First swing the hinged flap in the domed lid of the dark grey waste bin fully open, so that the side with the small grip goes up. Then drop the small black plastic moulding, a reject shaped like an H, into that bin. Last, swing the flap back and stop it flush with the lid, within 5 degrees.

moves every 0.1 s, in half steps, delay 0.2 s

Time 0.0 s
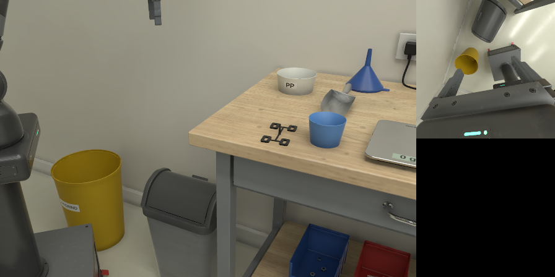C526 R455558590500600500527500404110e374484533

hold
R501506499
R502516496500498500500
R502534493500494500500
R503554489500490497500
R506576486500486497500
R508592482502482496500
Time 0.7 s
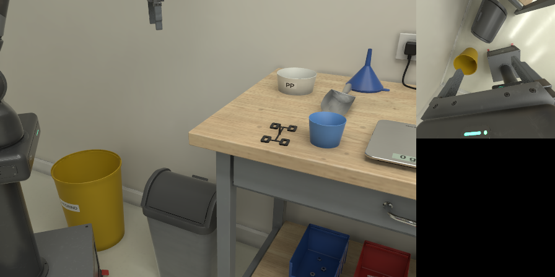C526 R456565589500600500531500405110e375484533

R508602482502482496500
R506602480502482496500
R508604479501482499500
R508602479503482497500
R509604481502482496500
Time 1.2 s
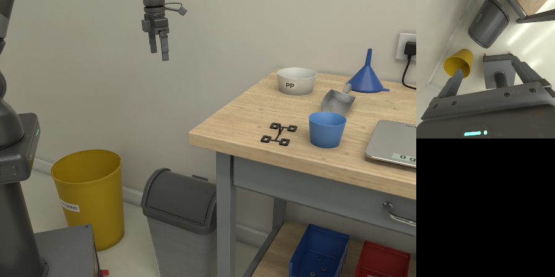C526 R458591584503600502546500411110e381486535

R509602481502482496500
R508604479500480497500
R508604479503480497500
R508604482503482497500
R506604480503482497500
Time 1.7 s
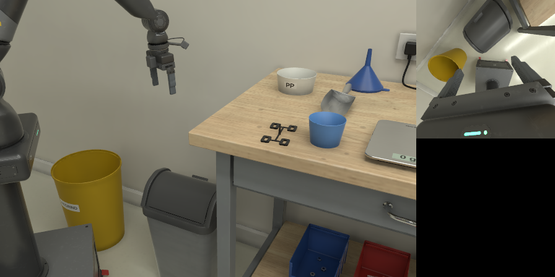C526 R460619579505600504561500421110e393493538

R506604480502482496500
R508604479502482496500
R508602482503482497500
R508602479503482497500
R508604479503482497500
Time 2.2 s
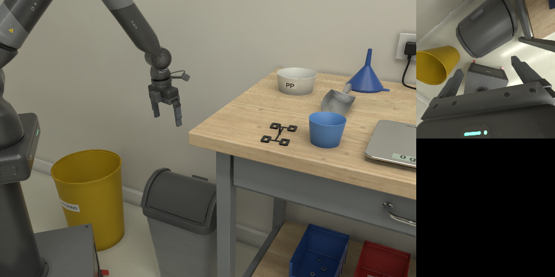C526 R462646574507600507573500432110e410505539

R508604482503480497500
R508604482503482497500
R508602482503482497500
R505594482503484497500
R505580485503486497500
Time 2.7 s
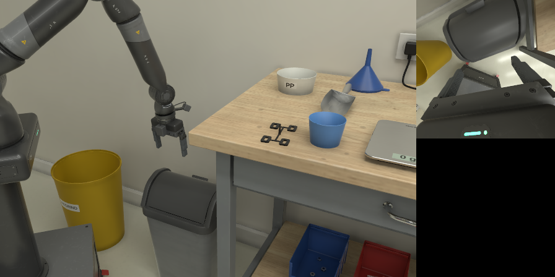C526 R465674569507599511584500445110e427524538

R503558489501488499500
R503538492
R502520496501496499500
R501508499
R500502500500500500500
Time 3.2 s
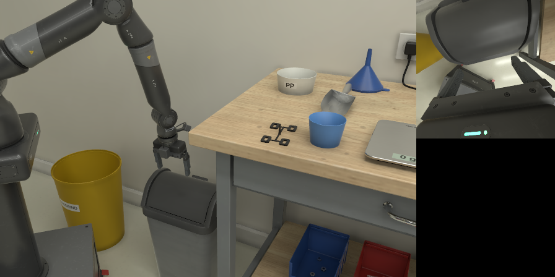C526 R466688566507599513588500452110e434535536

R500498500
hold
hold
R499510499
R500524497501500499500
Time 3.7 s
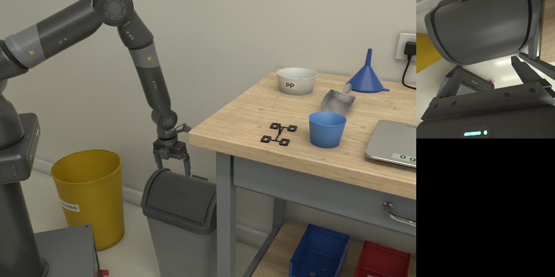C526 R466689566507599513588500453110e434536536

R499546496504500499500
R499564493506500497500
R496578490507500496500
R498584489509500495500
R498586491509500495500
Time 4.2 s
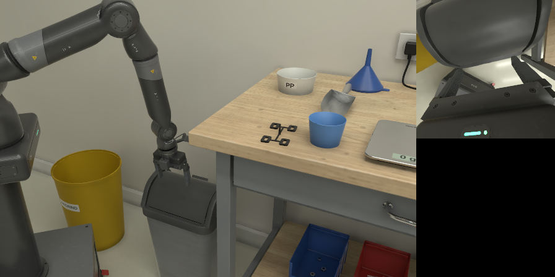C526 R465702565509598517588500453110e440548534

R500580494509500495500
R501566501513500493500
R505552509514500492500
R511546517516500491500
R513544526517500489500
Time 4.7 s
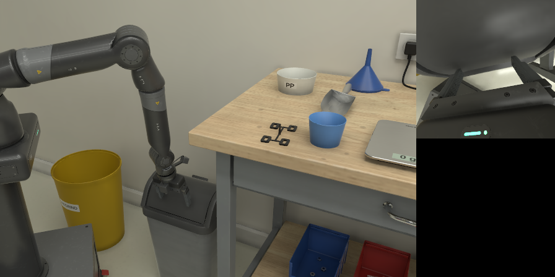C526 R466721564514595527588500453110e446568526

R517542530517500489500
R518538535519500491500
R518530538517500492500
R521524538516500491500
R520516536512498492500
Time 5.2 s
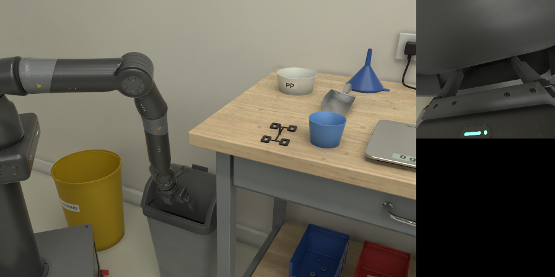C526 R470732572522589541588500452110e448584516

R516512529507500496500
R512506525
R508504520
R509500516
R508500512
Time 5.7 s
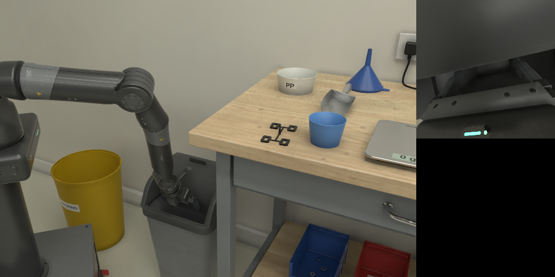C526 R474735580525585546588500452110e448592516

R504500507
hold
R501498501
hold
R500498500
R497492494
R492482486497498500500
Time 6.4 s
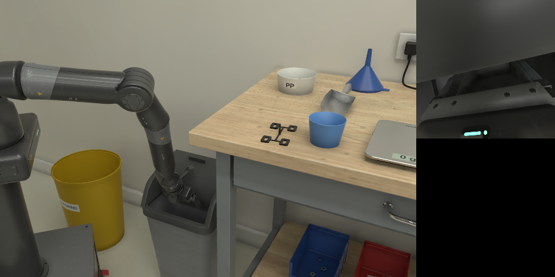C526 R475735581525585546588500452110e448592517

R483468470496500501500
R477452461494500503500
R479434460491500505500
R483418464487500509500
R488404475483500511500
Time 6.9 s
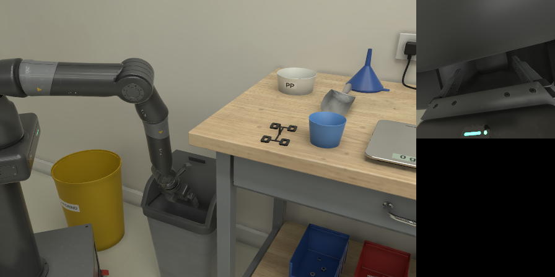C526 R471727575524587543588499453110e448578516

R492396486480500511500
R498392491480502511500
R502390490483506511495
R506390489487512509500
R509390486490516507489
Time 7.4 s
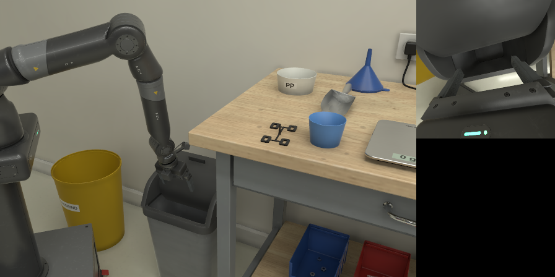C526 R469704570517594530588499452110e443553525

R515392484494520505500
R518392481497524503483
R519394480497526503500
R519392482499524501493
R518392481499524501500
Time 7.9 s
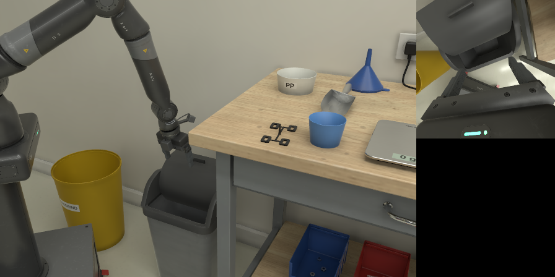C526 R472672565516597520578500437093e428522527

R518392481499526501494
R518394481499526501500
R519394480499526501494
R519394480499526501500e437446506
R519394480498526504495e437452506
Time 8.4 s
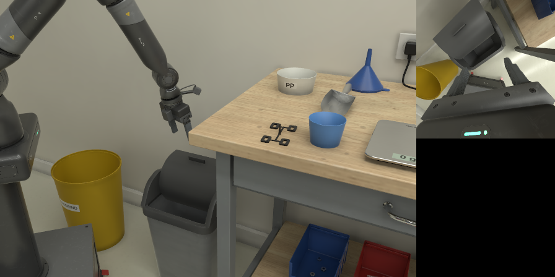C526 R477644560519597515561500421077e412503525

R522396474498526504500
R525398468499526501494
R530400462499528501500
R533404456499530501495
R537410449500530503500
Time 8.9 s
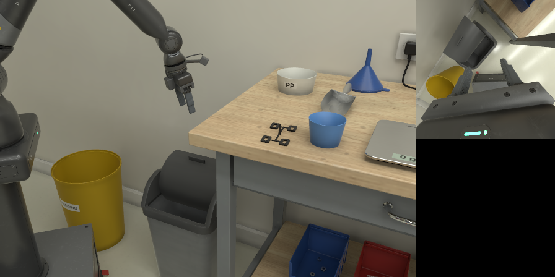C526 R482619554520598510543500410064e399494526

R542416442500528503495
R545424434499530501500
R548434428499530501496
R553444421500530503500
R554452417500528503497
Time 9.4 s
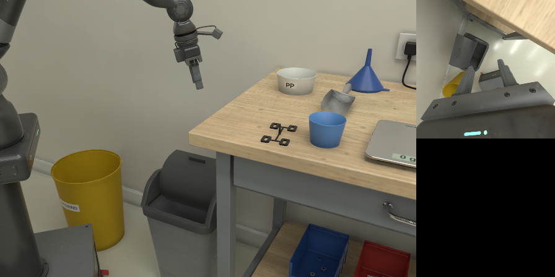C526 R494594538519598503514500401050e394491522

R557462415500526503500
R559472410499526501497
R559484408499526501500
R559490408499524501500
R559498408501522501500
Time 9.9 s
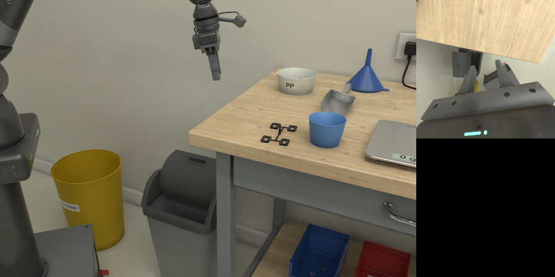C526 R509583516517599498489500401044e404496518

R559502408501520501497
R559506408500520500500
R557510412500520500500
R551510420500518500500
R542508431499514501500
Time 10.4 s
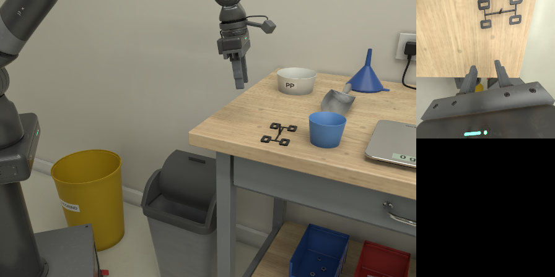C526 R524583492515599496470500405041e419510509

R530504453500510500500
R518502472500506500500
R509500486
hold
hold
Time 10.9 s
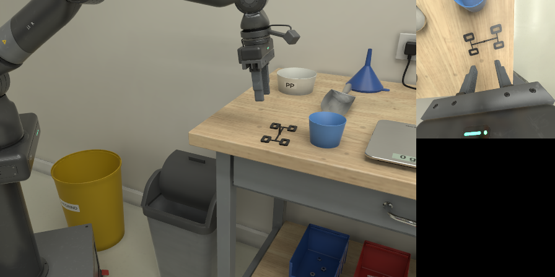C526 R533585478514599494461500408041e427519503

hold
hold
R504508499500500500497
R512520495500500500492
R520538489
R527552486500500500490
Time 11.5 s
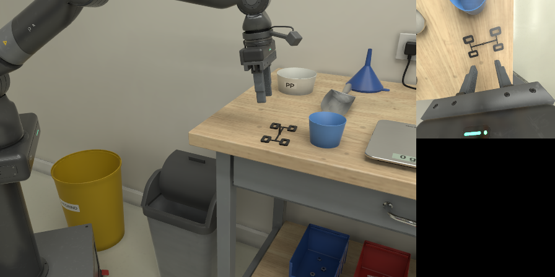C526 R534587477514599494460500408041e429522503

R529558484
R527556486
R523548490
R519540491
R513530493
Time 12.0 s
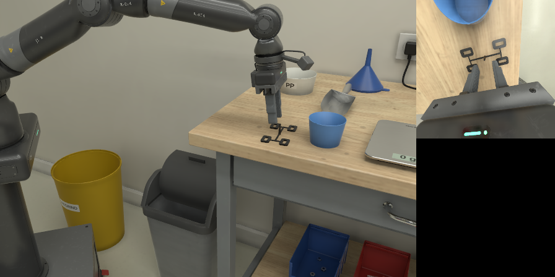C526 R541601474513599494460500408031e436534500

R509522495
R506512497
hold
hold
hold
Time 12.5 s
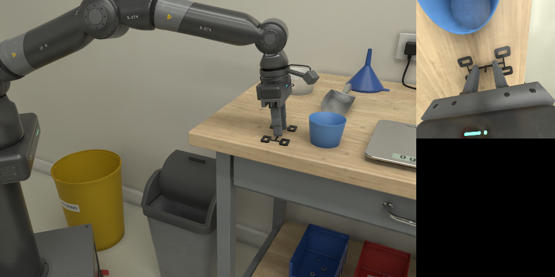C526 R543606473513599494460500408031e438539499

hold
R500498500500500500469
hold
hold
hold
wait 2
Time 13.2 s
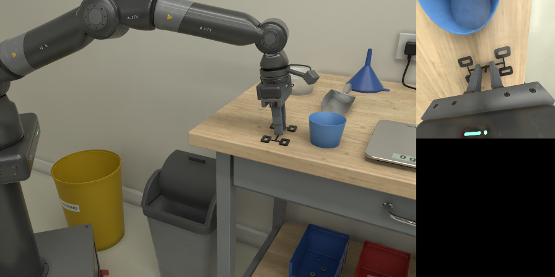C526 R544606473514599494460500408011e438539499

hold
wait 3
R500488500
R497474500
R489452502
R477436505
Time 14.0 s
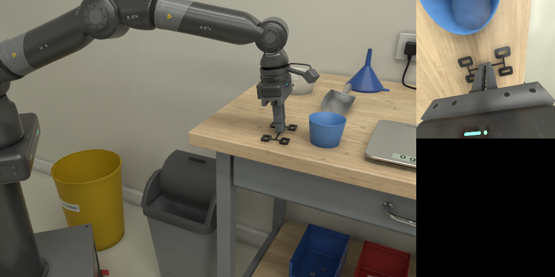C526 R543603473514599494460500408005e438538499

R464416511
R451412521500498500500
R442422543500492500500
R437444564500486500500
R437468582501480501500
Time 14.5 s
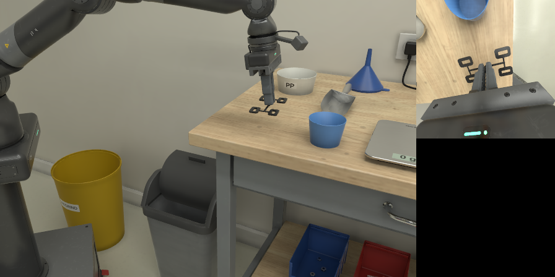C526 R533584478514599494463500407005e427519503

R440484591501478501500
R441492595499478501500
R440492597500476500500
R441494595501476501500
R441496592501476501500
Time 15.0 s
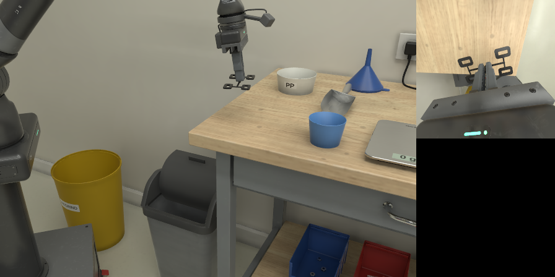C526 R517579501515599497482500402005e410501513

R441506595500474500500
R440516594500474500500
R443532591500472503500
R446544586501472501500
R450560579500470500500
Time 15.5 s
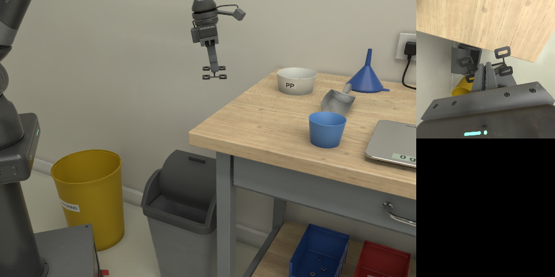C526 R501582526515599501505500400005e397492519

R453570570500470500500
R459584562500470500500
R465592551500472500500
R470598541501474501500
R475602534501474501500
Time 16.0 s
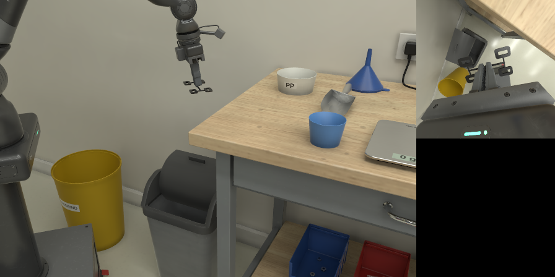C526 R490599542515599504529500404005e395491522

R478604532500474500500
R478604532500474500500
R476604530500476500500
R478604529500476500500
R478604532500474500500
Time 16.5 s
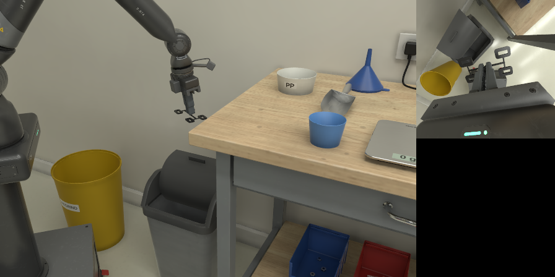C526 R484627551512599507551500414005e405498525

R478604532501474499500
R476604530501476499500
R476604530500476500500
R476604530500474500500
R476604530500474500500
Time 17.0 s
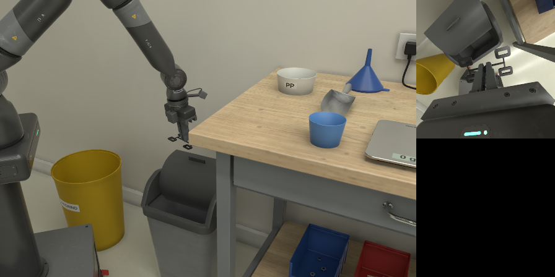C526 R477657560510599511571500429005e422515530

R476604530500476500500
R479602530500476500500
R481590526500478500500
R482576522500482500500
R489552515501486499500
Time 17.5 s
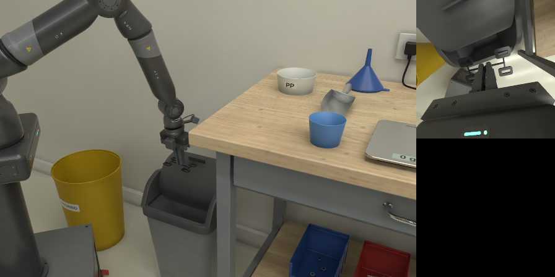C526 R471684568507599512585500447005e433534536

R493532510501492499500
R496514504500496500500
hold
hold
hold
